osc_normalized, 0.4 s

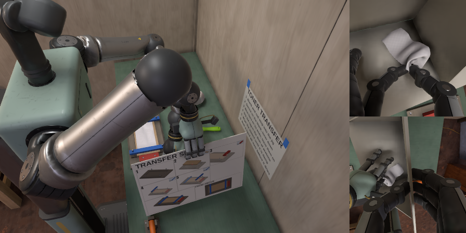R 443 -92 362, 2 -26 -96, 7 -96 26, 0, tips 0 -3 144, 23 11 146, 0 12 145, -23 12 145. L 376 -41 168, -21 -45 -87, -96 27 9, 0, tips 0 11 146, 23 -78 145, 0 -6 148, -23 -94 137. Base. Camera 300 -576 1108, 12 66 -74, 98 -20 -2

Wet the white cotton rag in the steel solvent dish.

[0.000, 0.002, 0.000, 0.000, 0.000, 0.000, 1.00, 0.000, 0.000, 0.000, 0.000, 0.000, 0.000, 0.000, 0.000, 0.000, 0.000, 0.000, 0.000, -0.040, 0.389, 0.246, -0.003, -0.005, -0.009, 1.00, 0.000, 0.026, 0.025, 0.000, -0.004, -0.006, 0.000, -0.039, 0.046, 0.000, 0.028, 0.018, 0.000, 0.000, 0.000]
